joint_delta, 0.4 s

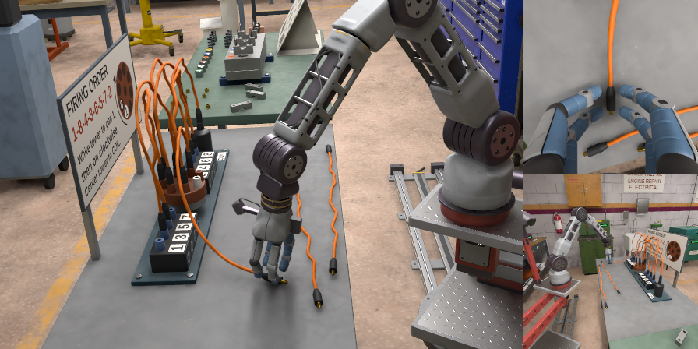R joints 24 31 107 -11 39 153, 809 -250 35, 3 -14 -99, -98 -21 0, 24, tips 19 -20 147, 18 20 147, -18 20 147, -18 -20 146. Torso joints 307. Base. Camera 1684 408 773, -72 -54 -43, -57 82 -8

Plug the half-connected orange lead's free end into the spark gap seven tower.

R502517503492479508499t500500500i500501500m500501501r500499501 B500500500
